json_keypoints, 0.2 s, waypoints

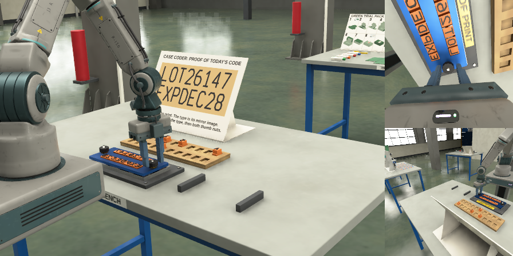R 412 -63 54, 1 -2 -100, 95 -30 1, 37. Base. Camera -540 -919 535, 76 57 -29, 59 -81 -5
{"arm": {"points": [411.1, -61.5, 173.6, 384.5, -54.8, 53.3, 439.3, -72.0, 54.0]}, "base": [0.0, 0.0, 0.000]}

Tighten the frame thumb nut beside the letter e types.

{"arm": {"points": [411.0, -61.6, 173.7, 402.2, -60.4, 53.6, 421.6, -66.7, 53.8]}}
